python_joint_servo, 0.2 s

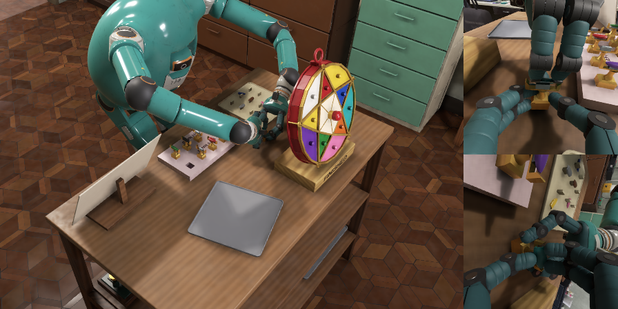R joints 116 73 -107 88 -11 50 72, 550 -125 48, -6 82 -57, -20 55 81, 8, tips 0 -14 130, 12 12 131, -12 11 131. L joints 87 41 -60 86 -70 36 -138, 552 -118 24, 5 -89 -45, -100 -5 0, 16, tips 0 18 145, 12 -11 146, -12 -19 146. Torso joints 365. Base. Camera 1063 -1255 1090, -35 64 -68, 87 50 2
right.servo_j([2.031, 1.269, -1.871, 1.537, -0.194, 0.876, 1.265])
right.gripper.move(0.008)
right.move_thumb(0.000, -0.014, 0.130)
right.move_index(0.012, 0.012, 0.131)
right.move_middle(-0.012, 0.011, 0.131)
left.servo_j([1.526, 0.714, -1.056, 1.507, -1.216, 0.634, -2.408])
left.gripper.move(0.016)
left.move_thumb(0.000, 0.018, 0.145)
left.move_index(0.012, -0.011, 0.146)
left.move_middle(-0.012, -0.019, 0.146)
torso.move(0.365)
base.move(0.000, 0.000, 0.000)

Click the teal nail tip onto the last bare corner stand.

right.servo_j([2.034, 1.271, -1.870, 1.538, -0.194, 0.878, 1.267])
right.gripper.move(0.000)
right.move_thumb(0.000, -0.010, 0.128)
right.move_index(0.012, 0.009, 0.129)
right.move_middle(-0.012, 0.009, 0.130)
left.servo_j([1.525, 0.714, -1.057, 1.508, -1.218, 0.634, -2.409])
left.gripper.move(0.001)
left.move_thumb(0.000, 0.010, 0.142)
left.move_index(0.012, -0.003, 0.143)
left.move_middle(-0.012, -0.011, 0.144)
